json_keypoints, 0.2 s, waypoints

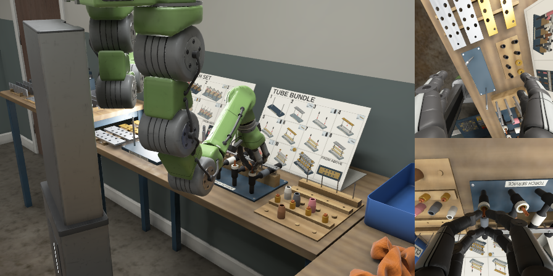R 470 33 961, 33 11 -94, -29 96 1, 3, tips 18 -9 147, 18 10 147, -18 8 146, -18 -5 146. L 301 588 1069, 0 0 -100, 100 -9 0, 126, tips 18 74 147, 18 -74 147, -18 -74 147, -18 74 147. Base. Camera -263 -995 1529, 44 82 -35, 88 -48 0
{"right": {"points": [429.9, 19.7, 1073.9, 473.1, 21.8, 961.4, 466.5, 43.9, 961.6], "thumb": [18.1, -9.0, 146.6], "index": [18.4, 10.1, 146.7], "middle": [-18.4, 7.7, 146.1], "ring": [-18.4, -5.4, 146.5]}, "left": {"points": [301.4, 588.2, 1188.6, 374.1, 581.8, 1068.5, 228.6, 594.9, 1068.6], "thumb": [18.4, 74.0, 146.6], "index": [18.4, -74.1, 146.5], "middle": [-18.4, -74.1, 146.5], "ring": [-18.4, 74.1, 146.5]}, "base": [0.0, 0.0, 0.000]}

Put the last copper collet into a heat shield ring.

{"right": {"points": [429.9, 19.8, 1074.0, 473.0, 22.4, 961.5, 466.7, 43.4, 961.7], "thumb": [18.1, -9.1, 146.6], "middle": [-18.4, 7.8, 146.1]}, "base": [0.1, 0.0, 0.000]}
